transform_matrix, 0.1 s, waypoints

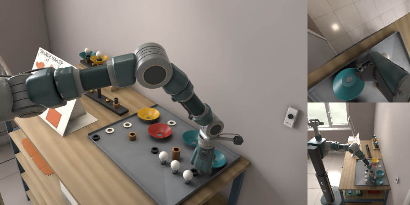R -54 -739 29, 37 -49 -79, -47 63 -61, 0, tips 15 41 124, 23 52 125, 5 53 125, -10 41 65, -21 39 59. Base. Camera -663 -176 787, 76 -39 -52, -44 -90 3
matrix: -0.800 -0.472 0.371 -0.054 -0.600 0.634 -0.488 -0.739 -0.005 -0.613 -0.790 0.029; gripper: 0.000; thumb: 0.015 0.041 0.124; index: 0.023 0.052 0.125; middle: 0.005 0.053 0.125; ring: -0.010 0.041 0.065; little: -0.021 0.039 0.059
base: 0.000 0.000 0.000

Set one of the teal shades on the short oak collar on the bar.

matrix: -0.793 -0.478 0.378 -0.054 -0.610 0.629 -0.483 -0.739 -0.007 -0.613 -0.790 0.059; thumb: 0.025 0.094 0.082; index: 0.016 0.024 0.107; middle: 0.004 0.026 0.105; ring: -0.010 0.041 0.061; little: -0.020 0.040 0.055
base: -0.001 0.000 0.000
